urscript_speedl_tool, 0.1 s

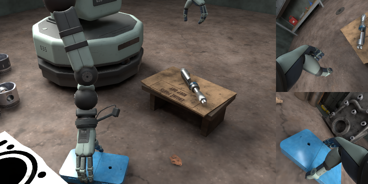R -126 596 547, 19 98 -5, -16 -2 -99, 81, tips 14 -21 97, 17 94 102, 3 95 103, -10 94 100. L 228 318 1080, -8 99 -6, -90 -5 43, 47, tips 13 -9 104, 17 -69 105, 3 -69 105, -10 -69 103. Camera 624, 0 53 85, 100 0 0

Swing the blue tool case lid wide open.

speedl(in_tool([-0.001, 0.000, 0.000, 0.00, 0.00, 0.00]), a=5) # right
rq_move(0) # right
set_thumb([0.013, -0.010, -0.010]) # right
set_index([0.003, 0.016, -0.008]) # right
set_middle([-0.001, 0.010, 0.000]) # right
set_ring([0.000, 0.010, -0.001]) # right
speedl(in_tool([0.001, 0.000, 0.000, 0.00, 0.00, 0.00]), a=5) # left
rq_move(108) # left
set_thumb([0.000, 0.000, 0.000]) # left
set_index([0.000, 0.000, 0.000]) # left
set_middle([0.000, 0.000, 0.000]) # left
set_ring([0.000, 0.000, 0.000]) # left
